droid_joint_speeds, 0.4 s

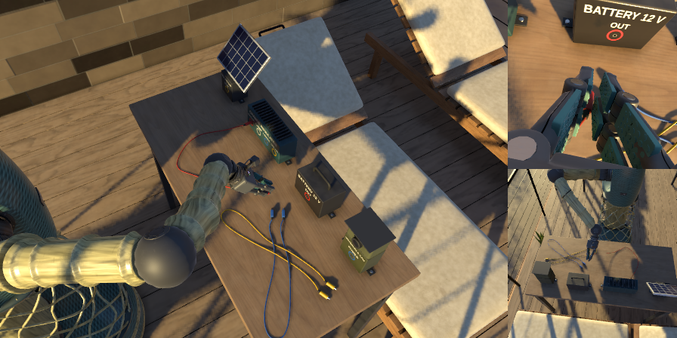R joints 123 39 39 111 56 53 102, 843 -256 117, 64 -17 -75, -26 -97 0, 11. Torso joints 646. Base. Camera 411 -889 1277, 31 50 -81, 86 -51 1

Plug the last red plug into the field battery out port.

[-0.23, 0.37, -0.04, -0.04, -1.07, -0.37, 0.09, 1.00, 0.000, 0.000, 0.000, 0.000]
